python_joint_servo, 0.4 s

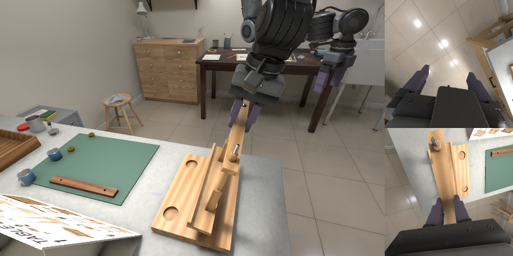R joints 87 9 -124 67 -70 14 15, 507 -144 277, -17 -15 -97, -70 -68 23, 27. L joints 4 7 2 97 30 -103 -32, 443 337 239, 0 0 -100, 0 -100 0, 94. Torso joints 656. Base. Camera 776 -413 513, -73 39 -56, 49 87 -4
right.servo_j([1.514, 0.160, -2.157, 1.169, -1.215, 0.246, 0.264])
right.gripper.move(0.027)
left.servo_j([0.072, 0.116, 0.036, 1.690, 0.528, -1.797, -0.561])
left.gripper.move(0.094)
torso.move(0.656)
base.move(0.000, 0.000, 0.000)

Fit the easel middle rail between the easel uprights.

right.servo_j([1.504, 0.158, -2.161, 1.159, -1.213, 0.250, 0.258])
right.gripper.move(0.019)
left.servo_j([0.072, 0.115, 0.036, 1.689, 0.528, -1.796, -0.561])
